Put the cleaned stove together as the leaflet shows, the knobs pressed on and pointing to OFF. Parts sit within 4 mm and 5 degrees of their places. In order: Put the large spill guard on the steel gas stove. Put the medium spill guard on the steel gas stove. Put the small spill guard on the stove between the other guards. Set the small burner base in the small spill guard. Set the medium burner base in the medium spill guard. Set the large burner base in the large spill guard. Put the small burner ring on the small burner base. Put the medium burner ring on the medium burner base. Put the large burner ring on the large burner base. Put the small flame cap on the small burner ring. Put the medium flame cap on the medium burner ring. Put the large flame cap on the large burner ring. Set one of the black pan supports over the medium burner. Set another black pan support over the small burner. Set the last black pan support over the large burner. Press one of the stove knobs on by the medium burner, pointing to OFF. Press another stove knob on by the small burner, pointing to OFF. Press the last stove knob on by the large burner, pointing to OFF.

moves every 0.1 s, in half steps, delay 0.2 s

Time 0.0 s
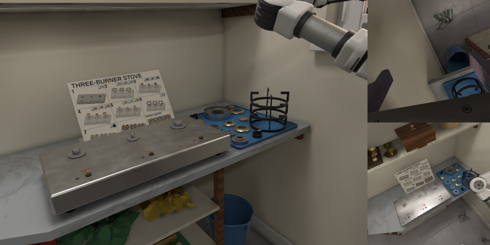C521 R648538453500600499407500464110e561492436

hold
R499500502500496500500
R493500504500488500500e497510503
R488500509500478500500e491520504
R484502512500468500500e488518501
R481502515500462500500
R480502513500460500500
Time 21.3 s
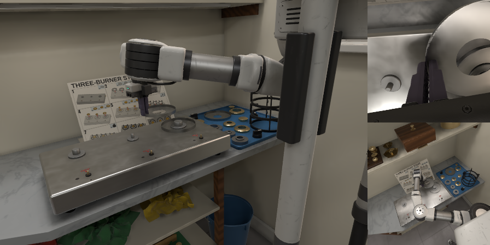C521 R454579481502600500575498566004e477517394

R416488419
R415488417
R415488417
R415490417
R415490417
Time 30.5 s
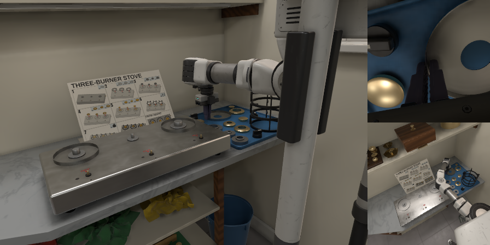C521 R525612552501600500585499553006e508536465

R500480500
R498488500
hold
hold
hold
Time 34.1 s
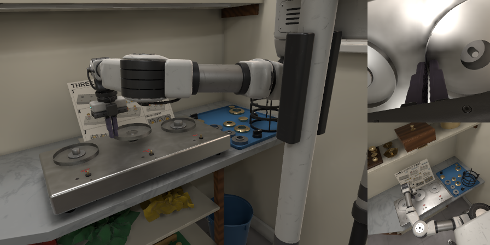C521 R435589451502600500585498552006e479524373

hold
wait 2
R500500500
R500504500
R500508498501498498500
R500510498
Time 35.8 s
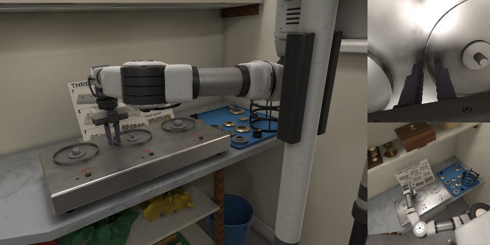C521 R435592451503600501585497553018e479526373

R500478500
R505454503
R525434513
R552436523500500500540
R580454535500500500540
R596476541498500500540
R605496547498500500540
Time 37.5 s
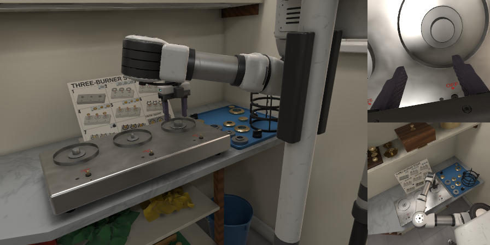C521 R494581477501600499585499553066e478514390

R605508547
R605510547
R603514548
R601524546
R596536543500500500500e520520596
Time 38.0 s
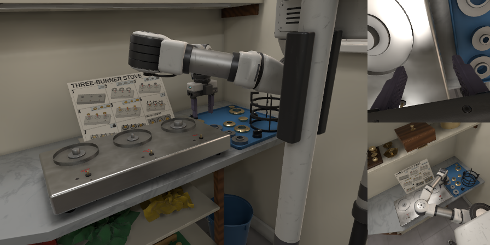C521 R520583488501600499585499553066e479513412

R585554538e520530586
R566568530e519538572
R539566518e510536543
R516552509
R502530501
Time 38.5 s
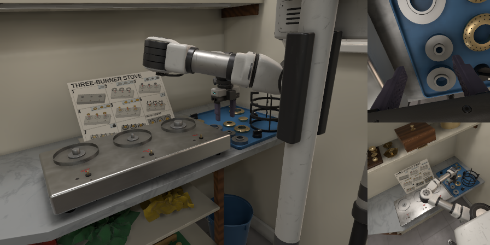C521 R541595497501600498585500553066e484520431

hold
hold
hold
R502512501502500501500
R505526503
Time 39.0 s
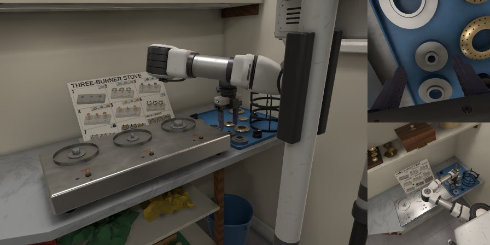C521 R542601498501600499585500553066e484522432

R506538501
R504540501
R502536501
R500530502
R500518500
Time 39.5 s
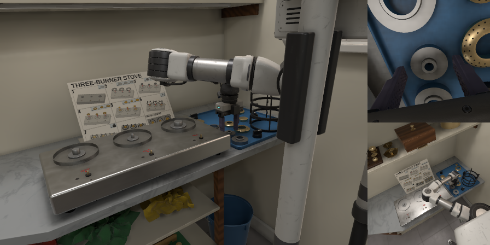C521 R543609498501600499585500553066e484526434

hold
hold
R500498500500500500460
R500500500500500500460
R500500500500500500460
hold
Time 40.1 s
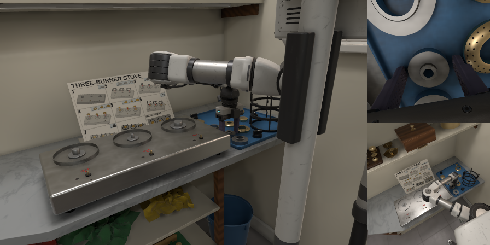C521 R543611498501600499585500553066e484527434

R500500500500500500460
R500500500500500500490
R500498500500500500490
R500488500500500500490
R500476500
R500472500
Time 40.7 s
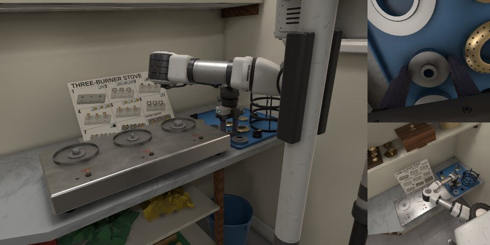C521 R543610498501600499585500553053e484527434

R500474500
R500484500
hold
hold
hold
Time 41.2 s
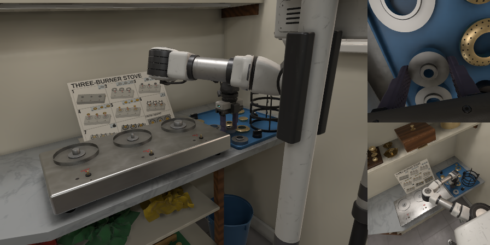C521 R543605498501600499585500553053e484524434

R498476499
R491452496
R473426488
R450418479
R427424470
R411440461
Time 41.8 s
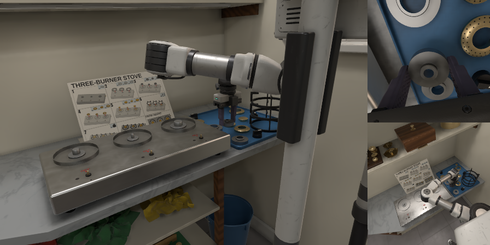C521 R538593496501600500585500553053e482517427

R400458458e480488404
R395468456
R393480455
R391486455498498500500
R391492455
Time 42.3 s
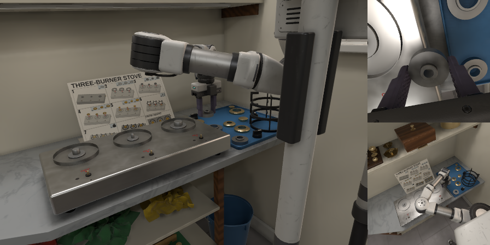C521 R514582486501600500585499553053e478513404

R391496455500500498500
R391498454
R391498454500500500500
R391498455
R391498455
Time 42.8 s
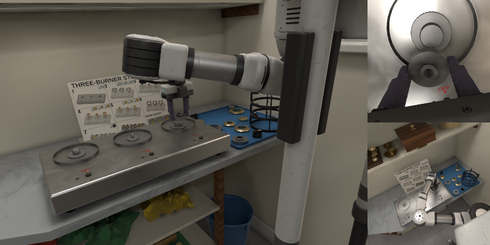C521 R487581475502600500585498553053e478514386

R391498455e504514464
R393500455
R395504456
R402508459
R429518469
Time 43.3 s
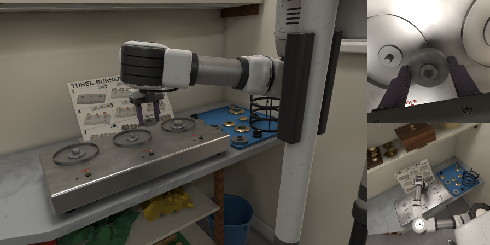C521 R460581464502600500585498553053e479517377

R459528483500500500500
R484522493
hold
hold
hold
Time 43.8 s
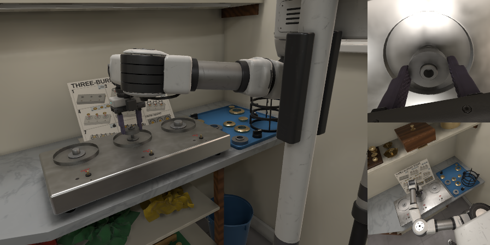C521 R449586460502600500585498553053e479520375

hold
R500500500
R499504502
R497508503
R499510502
R500510500
R500512500
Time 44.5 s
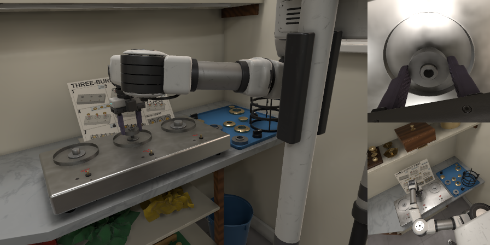C521 R449587460502600500585498553053e479521376

R500512500
R498512500
R498512500
R498512500
R498512500500500500512
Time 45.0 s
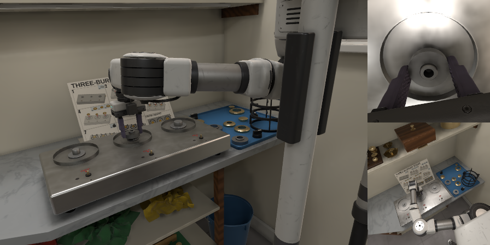C521 R449590460502600500585498553053e479522376

hold
R500500500
hold
hold
hold
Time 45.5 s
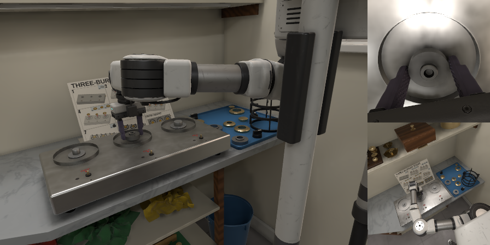C521 R449591460502600500585498553065e479523376

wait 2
R500478500
R506456501
R530440507500494500500
R561442515500488500513
R589458520500482500500
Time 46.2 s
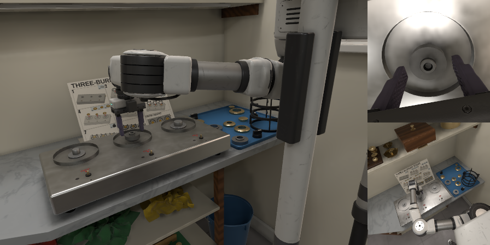C521 R450586460502600500584498553065e479521376

R603482521500480500500
R610500522500478500500
R610506524500478500500
R611508526500478500500
R613510525500480500500
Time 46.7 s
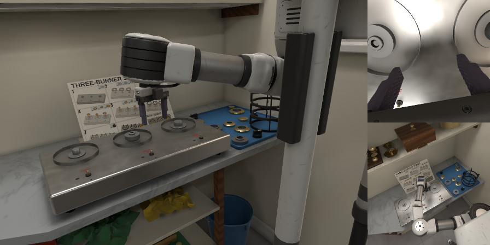C521 R476579466501600500573499568078e480513376

R613510525500480498500
R610510524500478498500
R610510524500478500500
R610510524500478500500e496492561
R611508526500478500500e495496567
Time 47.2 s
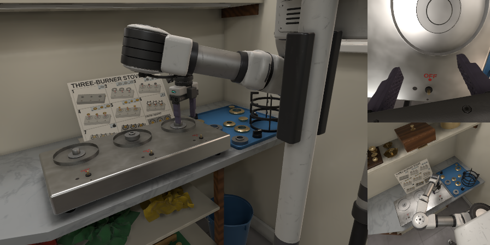C521 R504581471501600500559499580078e479509386

R611508526500478500500e499492576
R611512526500478500500
R610518524500478500500
R608526522500480500500
R602538522502480500500
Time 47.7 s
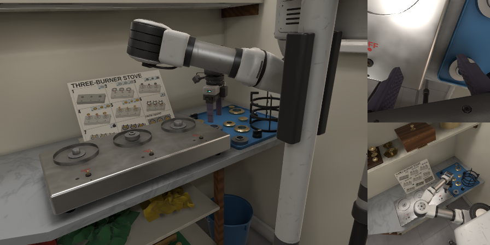C521 R531584477500600499543501590078e480507406

R587556519501482498500
R567570515500486498500
R539566509
R517552504
R504528501502498500500
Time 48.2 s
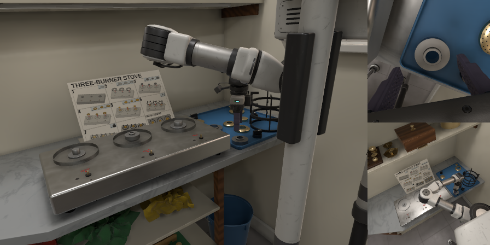C521 R551598481501600498531501595078e484512427

R500510500
hold
hold
hold
R500520500500502500500
R500538500
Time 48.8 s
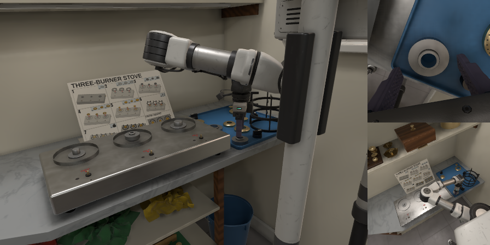C521 R551602481501600499530501595078e484514428

R500548500
R500542500
R500526500
R502510500
hold
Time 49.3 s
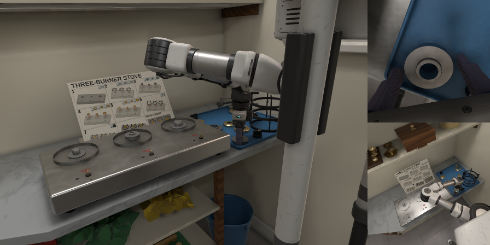C521 R551611481501600499531501595078e484519431

R500500500500500500460
R500500500500500500460
R500500500500500500460
hold
hold
R500500500500500500460
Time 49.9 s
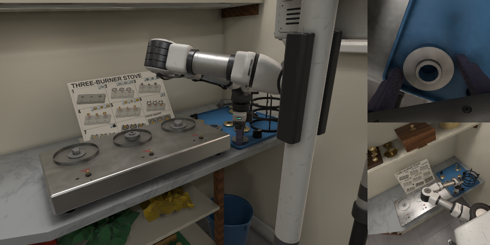C521 R551611481501600499531501595065e484519431

R500498500500500500490
R500488500500500500490
R500476500500500500490
R500472500
R500474500
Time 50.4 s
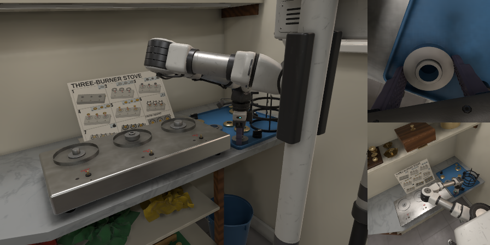C521 R551609481501600499531501595065e484518430

R498484500
hold
hold
hold
hold
hold
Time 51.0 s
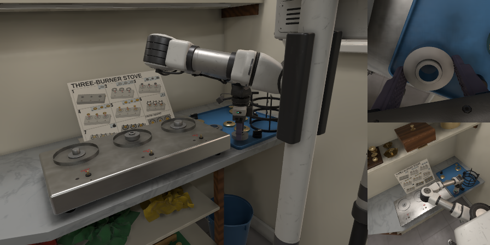C521 R551606481501600499531501595065e484516429

R498476499
R491450496500502500500
R471424488500504500500
R448414481500506500500e486458421
R422422473500508500500e482466395
R406436466498510500500e484478387
R395456463498510500500
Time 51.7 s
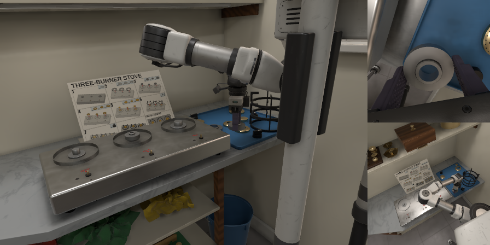C521 R544590479501600500534500594065e481507415

R391466462498510500500
R388478460500512500500
R386482461500512500500
R384488461500512500500
R386492461498512500500
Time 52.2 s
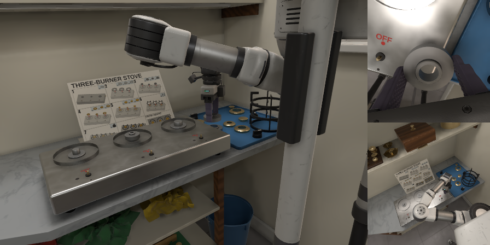C521 R518581470501600500543500590065e480506387

R386496461500512500500
R386496461500512500500
R386494461500512500500
R386494461500512500500
R386494461500512502500e507520468
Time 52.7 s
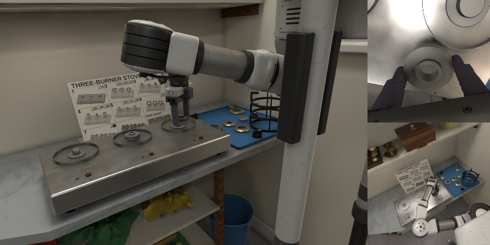C521 R492579461502600500551499586065e482509372

R384496461500512502500
R384494461500512502500
R386494461498512500500
R386494461500512500500
R387494463500512500500
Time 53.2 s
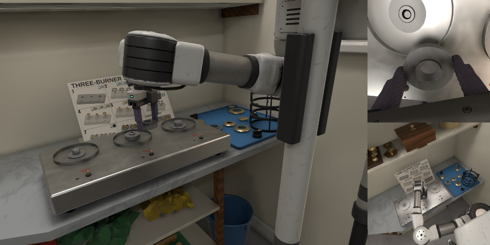C521 R460578451502600500561499580065e484513364

R384494461500512502500
R385494463500512502500
R387496463500512502500
R387500463500512500500
R391514464500512502500
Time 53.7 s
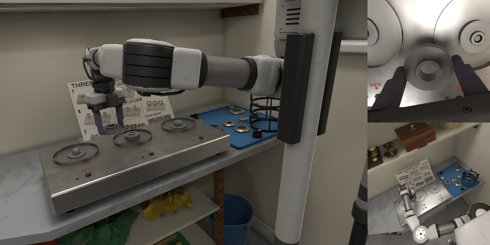C521 R431577441502600501569498573065e482517368

R403528469500510502500
R436542480499506502500
R468544493
R490530500
hold
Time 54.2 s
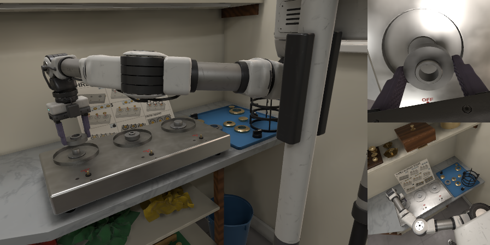C521 R409583433502600500574498567065e478523378

hold
hold
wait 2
R500504502502502500500
R499508502
R499512502
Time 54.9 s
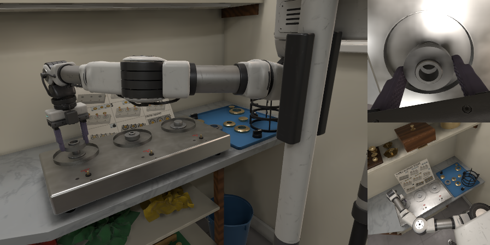C521 R408586434502600501574498567065e478524378

R500512502
R500512500
R500510500
R500512500
R500512500
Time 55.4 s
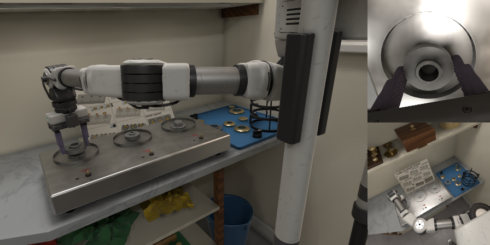C521 R408589434502600501575498567065e478526378

R500512500
R500510500500500500511
R500506500
hold
hold
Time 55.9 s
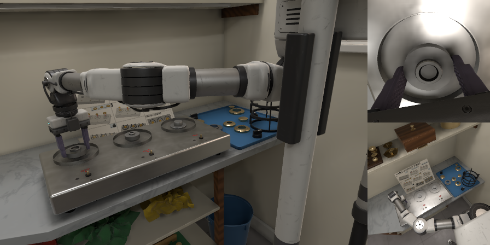C521 R408592434502600501575498567065e478527378

hold
hold
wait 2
R500478502
R508456506500498500514
R537448526500494500500
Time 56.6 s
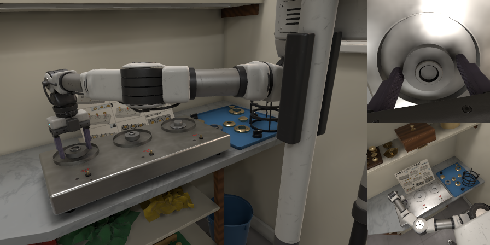C521 R408592434502600501575498567076e478527378

R570460545500488500500
R590476561498484500500
R595488566498482500500
R598494568500480498500
R600496567501480498500
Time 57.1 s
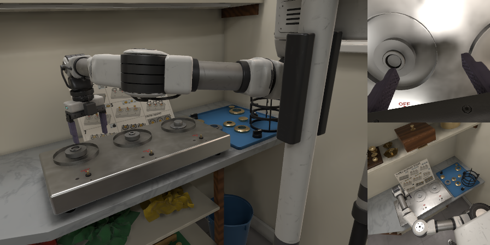C521 R424582445501600500568499574090e479519374

R600496567500482500500
R600496569500482500500e496492519
R598496568500482500500
R598496568500482498500
R598494568500482498500
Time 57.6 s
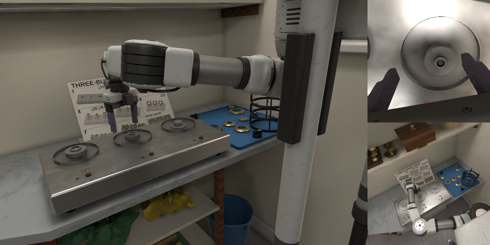C521 R449581462501600500554499584090e479516377

R600494569500482500500
R598496568500482500500
R598496568502482500500
R598496568502482500500
R600496567500482500500
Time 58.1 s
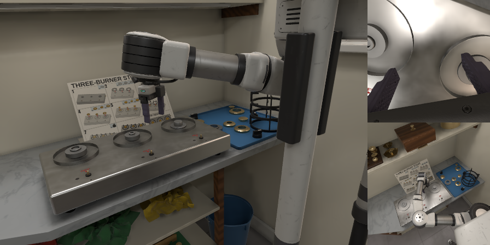C521 R474580478501600500541500591090e478512389

R598496568500482500500
R598496568500480500500
R598500568500482498500
R598504568500482498500e512500586
R598512568500482500500e514508585
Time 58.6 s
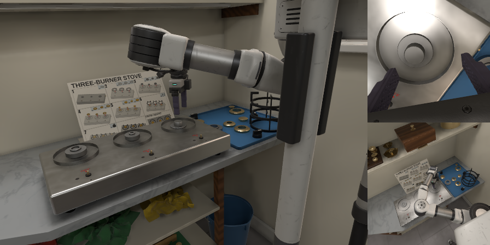C521 R498579495501600499525501597090e480509408

R597518566500482500500e521506592
R593534565500482500500e525510591
R586548560502484500500e526520586
R571568549502488500500e521538571
R553580535502490500500
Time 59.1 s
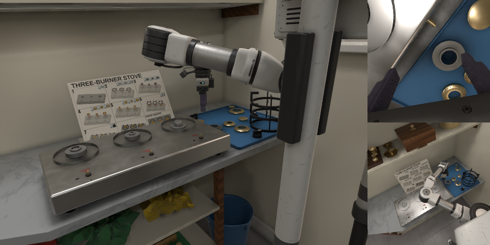C521 R522585511501600499510501599090e485512430

R529576520
R512558509
R502532501
hold
R500500500500500500500
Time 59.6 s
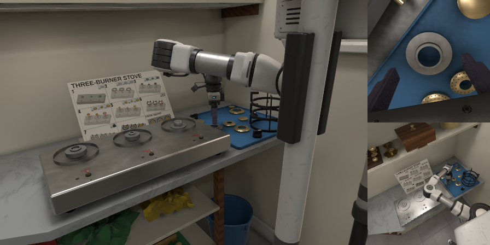C521 R529601516502600499505501600090e487520439

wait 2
R498514500
R496528501
R496540501
R498538500
R500534500
